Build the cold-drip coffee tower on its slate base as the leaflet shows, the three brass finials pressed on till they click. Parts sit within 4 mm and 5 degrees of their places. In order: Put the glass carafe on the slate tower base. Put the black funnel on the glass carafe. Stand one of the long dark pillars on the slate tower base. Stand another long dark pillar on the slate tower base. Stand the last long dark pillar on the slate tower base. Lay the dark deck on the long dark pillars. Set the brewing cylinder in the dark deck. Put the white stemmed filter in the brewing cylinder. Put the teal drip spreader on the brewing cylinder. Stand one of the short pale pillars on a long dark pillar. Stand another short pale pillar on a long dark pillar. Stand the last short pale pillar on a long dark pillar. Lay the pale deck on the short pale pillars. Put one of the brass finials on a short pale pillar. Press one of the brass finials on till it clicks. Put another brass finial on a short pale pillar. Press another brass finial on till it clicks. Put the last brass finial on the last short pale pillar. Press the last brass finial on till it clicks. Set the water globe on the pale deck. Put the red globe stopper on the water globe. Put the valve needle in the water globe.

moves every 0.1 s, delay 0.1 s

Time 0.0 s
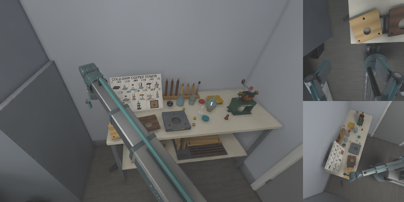C539 R426632397500600500599500511096e441582378

hold
R500498500
R500492500e500492500
R500484500e500484500
R500476500e500476500
R500470500e500470500
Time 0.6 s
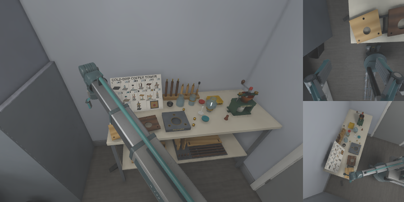C540 R426631396500600500600500510096e441581377

R500469500e499470500
R500471500e500471500
R500473500e500473500
R500473500e500473500
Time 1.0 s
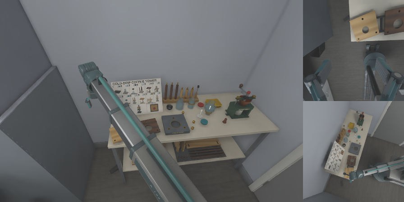C539 R422632396500600500599500511096e437582377

R500473500e500473500
R500474500e500474500
R500478500e501477500
R500486500e501484499
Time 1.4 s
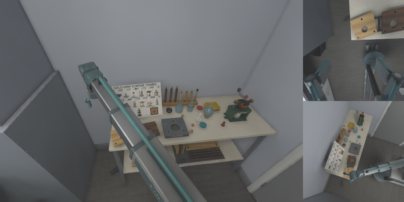C540 R427629395500600500599500512096e442580376

hold
hold
hold
R500499500
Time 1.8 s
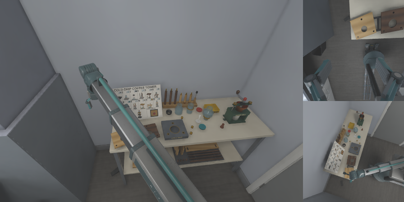C539 R426632400500600500599500511096e441582382

hold
hold
R508503505500500500475
R517507511
R530512519
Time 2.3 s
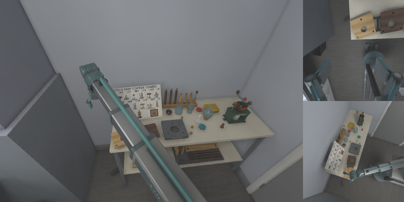C539 R428632401500600500599500511093e442582382

R539516525
R547519529
R550521531
R551521532
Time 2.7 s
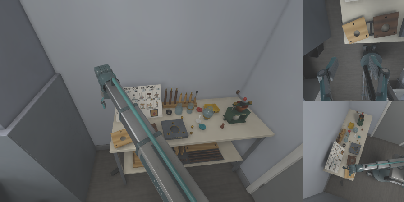C539 R439637409500600500599500511071e453587389

R551522532
R551521532
R552521532
R552521532
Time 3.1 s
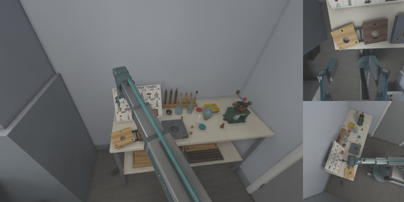C539 R460646422500600500599500511071e469594399

R551521532
R551522532
R551522532
R551521532
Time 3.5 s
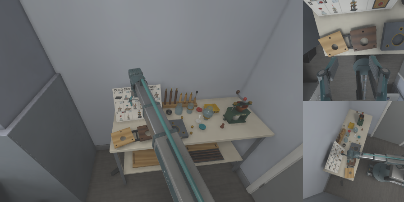C539 R479654433500600500599500511071e485600409

R551521532
R551521532
R551521532
R551522532
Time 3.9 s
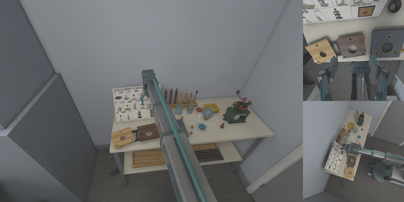C539 R497662445500600500599500511071e501607419

R551521532
R551521532
R552521532
R552521532
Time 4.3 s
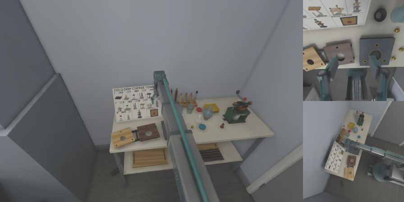C539 R515669457500600500599500511071e517614430

R551522532
R551522532
R551521532
R551521532
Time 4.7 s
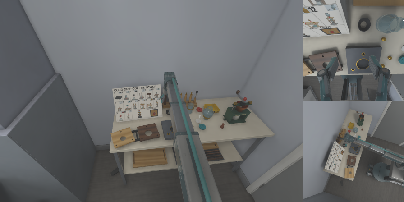C539 R534677468500600500599500511071e533620442

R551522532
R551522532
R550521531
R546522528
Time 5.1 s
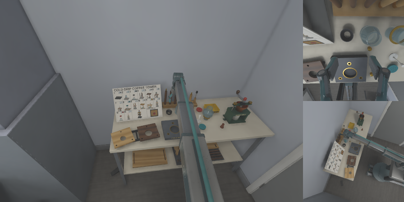C539 R552685480500600500599500511071e549627453

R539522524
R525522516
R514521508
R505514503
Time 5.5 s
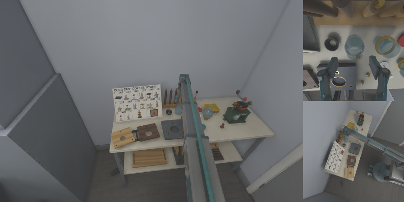C539 R565693487500600500599500511071e562634462

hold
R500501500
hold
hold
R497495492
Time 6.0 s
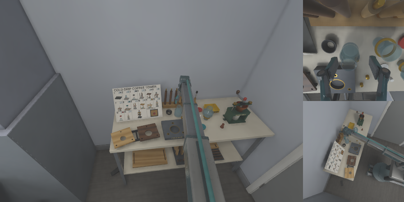C539 R566696488500600500599500511071e563638463

R494491484
R492491479
R492495480
R495505487
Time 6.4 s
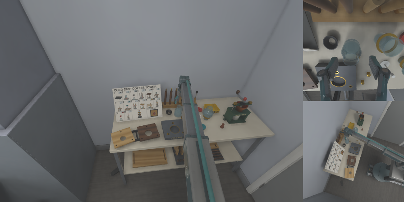C539 R564693483500600500599500511071e561636458

R498512494
R499512498
R500506500
hold
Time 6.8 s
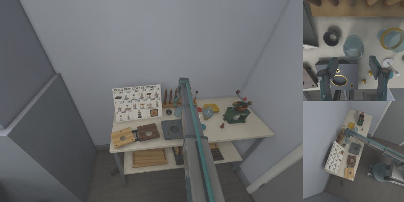C539 R563696480500600500599500511071e560638455

hold
R500506500
R500513500
R500518500
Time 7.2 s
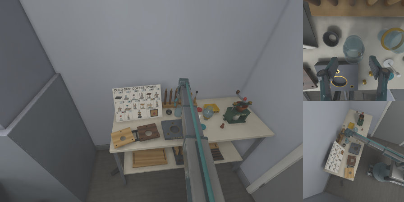C539 R563697480500600500599500511071e560639455

R500519501
R500517500
R500513500
R500508500
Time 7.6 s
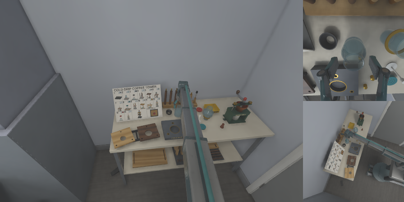C539 R563704480500600500599500511071e560644455

hold
hold
R500500500500500500465
hold
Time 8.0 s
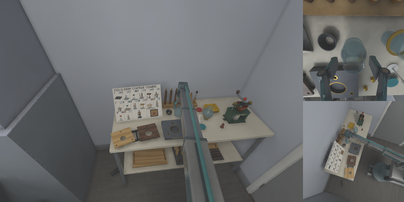C539 R563705480500600500599500511071e560646455

hold
hold
hold
hold
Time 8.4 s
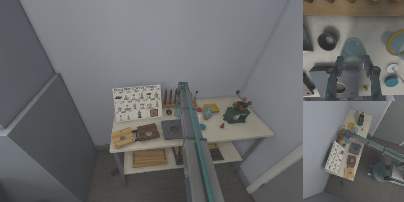C539 R563705480500600500599500511046e560646455

hold
hold
R500498500
R500491500
R500480499
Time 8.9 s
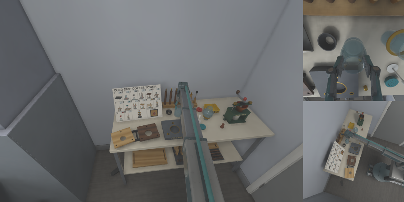C539 R563705480500600500599500511046e560646455

R499465496
R497455492
R493455482
R489464471
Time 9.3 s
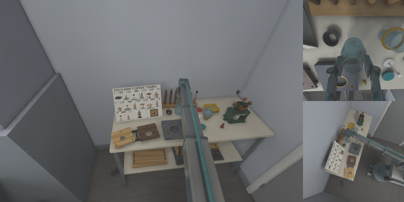C539 R563695479500600500599500511046e560637454

R484478458
R481490449
R480499443
R481504442
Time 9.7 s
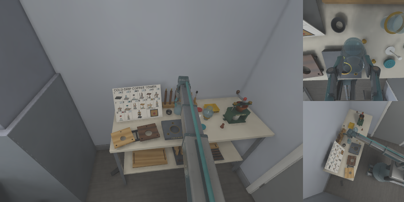C539 R557685466500600500599500511046e555628441

R483508441
R485510442
R488511446
R491511454
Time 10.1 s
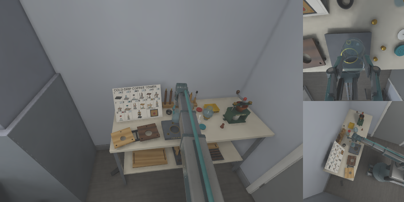C539 R551688445500600500599500511046e550630420

R495513468
R497514481
R499510492
hold
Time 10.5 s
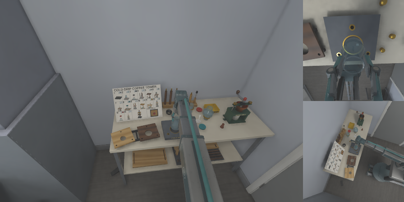C539 R549692432500600500599500511046e547634407

hold
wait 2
R499501500
R499503500
R499505500
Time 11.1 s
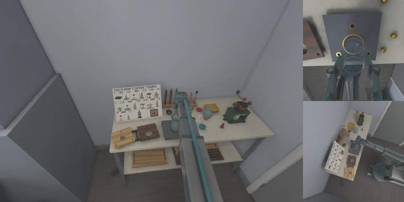C539 R549694431500600500599500511046e547636406

R500506500
R500506500
R500506500
R500506500
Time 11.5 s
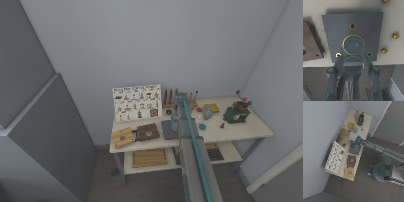C539 R548696431500600500599500511046e547637406

R500505500
R500505500
R500505500
R500506500
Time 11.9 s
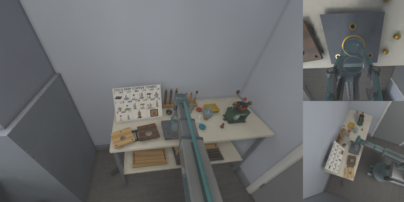C539 R548698431500600500599500511046e547639406

R500506500
R500506500
R500506500
R500506500
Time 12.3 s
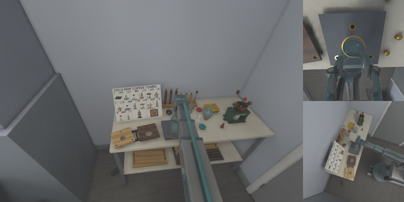C539 R548700431500600500599500511046e547641406

R500505500
R500503500
hold
hold
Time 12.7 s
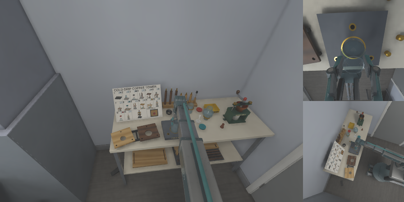C539 R548702431500600500599500511046e547643406

R500501500500500500517
hold
hold
hold
hold
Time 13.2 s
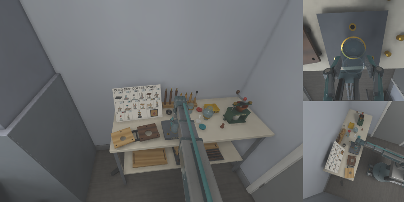C539 R548703431500600500599500511061e547643406

hold
R500494500
R500483500
R500475502500499500500
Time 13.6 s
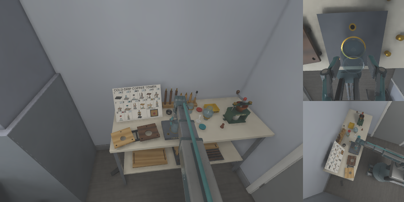C539 R548701431500600500599500511063e547643406

R499473506500496500500
R498481516500493500500
R496495528500491500500
R495510542500489500500
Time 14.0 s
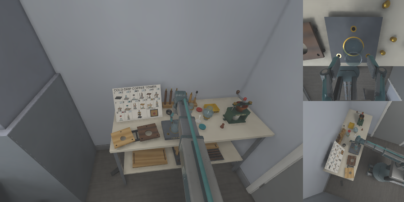C539 R548693435500600500599500517063e547635408

R494519553500486500500
R493523560500485500515
R493524563500484500500
R493524563500485500500
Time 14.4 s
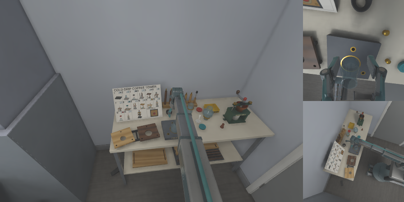C539 R546700453500600500594500533066e545640425

R493525563500485500500
R493525559500485500500
R493525554500486500500
R494524541500488500500
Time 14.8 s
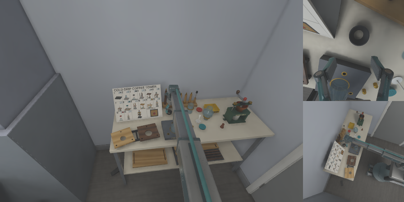C539 R543708475500600499586500550078e543648448

R497524525501491500500
R499519511501494500500
R500511504
R500503501
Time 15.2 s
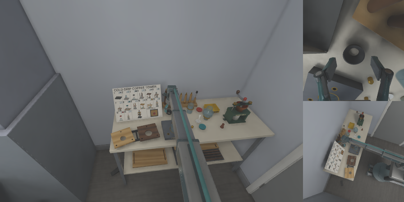C539 R542716484500600500580500559078e542656459

hold
hold
R500508500
R500515501
R500519501
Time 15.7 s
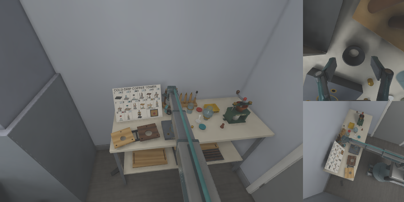C539 R542718484500600500580500560078e542657460

R500517500
R500511499
hold
hold
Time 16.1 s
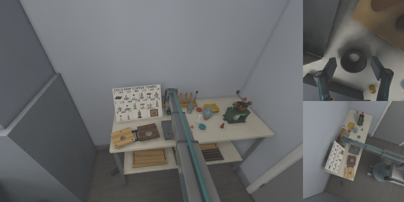C539 R542723484500600500580500560078e542662460

R500500500500500500469
hold
hold
hold
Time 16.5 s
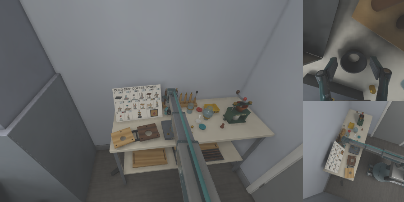C539 R542724484500600500580500560069e542662460

hold
hold
R500498500
R500491499
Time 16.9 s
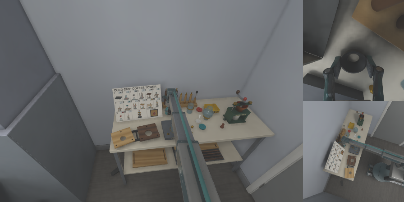C539 R542724484500600500580500560055e542662460

R500481497
R502472487
R505467475
R507463463
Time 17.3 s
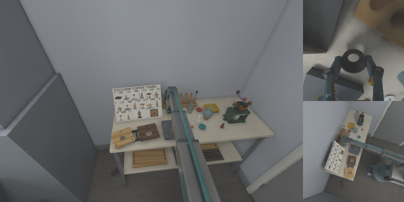C539 R542716482500600500580500560055e542657458

R508459457
R508458454
R509458453
R509461451
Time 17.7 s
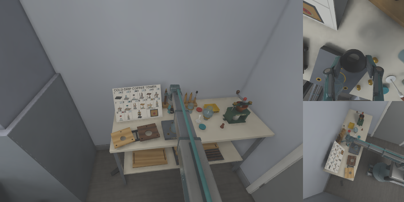C539 R545704469500600500580500560055e544645444

R508466448
R505473444
R504480442
R502486446
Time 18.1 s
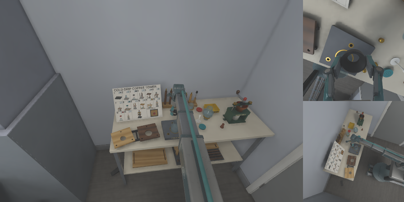C539 R548690448500600500580500559055e547633425

R502492454
R501499468
R500505481
R500506492
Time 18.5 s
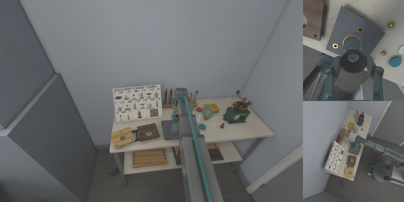C539 R549688432500600500580500559055e547630408

hold
hold
hold
R500501500
R500502500
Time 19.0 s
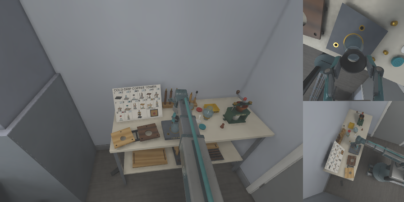C539 R549689431500600500580500560055e547632406

R500504500
R500505499
R500506499
R500506499
